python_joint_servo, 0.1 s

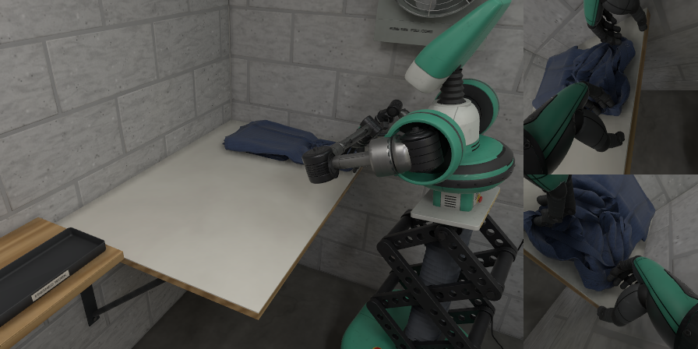R joints 2 28 12 134 28 -91 -6, 427 -309 838, 0 -18 -98, 97 24 -5, 48, tips 15 15 124, 21 78 125, 4 78 125, -13 78 122, -27 80 109. L joints 76 12 -86 111 36 -83 54, 397 -126 834, 5 14 -99, -77 64 5, 52, tips 15 -15 124, 21 -78 125, 4 -85 124, -13 -78 121, -27 -80 109. Torso joints 208. Base. Camera -211 1241 1563, 54 -70 -47, -79 -62 1
right.servo_j([0.038, 0.490, 0.203, 2.335, 0.495, -1.585, -0.104])
right.gripper.move(0.048)
right.move_thumb(0.015, 0.015, 0.124)
right.move_index(0.021, 0.078, 0.125)
right.move_middle(0.004, 0.078, 0.125)
right.move_ring(-0.013, 0.078, 0.122)
right.move_little(-0.027, 0.080, 0.109)
left.servo_j([1.333, 0.212, -1.510, 1.929, 0.628, -1.447, 0.946])
left.gripper.move(0.052)
left.move_thumb(0.015, -0.015, 0.124)
left.move_index(0.021, -0.078, 0.125)
left.move_middle(0.004, -0.085, 0.124)
left.move_ring(-0.013, -0.078, 0.121)
left.move_little(-0.027, -0.080, 0.109)
torso.move(0.208)
base.move(0.000, 0.000, 0.000)

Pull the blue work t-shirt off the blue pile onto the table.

right.servo_j([0.071, 0.501, 0.208, 2.346, 0.514, -1.627, -0.093])
right.move_index(0.021, 0.079, 0.125)
right.move_little(-0.028, 0.080, 0.110)
left.servo_j([1.365, 0.213, -1.503, 1.950, 0.649, -1.474, 0.974])
left.gripper.move(0.049)
left.move_thumb(0.015, -0.016, 0.124)
left.move_index(0.020, -0.078, 0.125)
left.move_middle(0.004, -0.080, 0.125)
left.move_ring(-0.013, -0.079, 0.121)
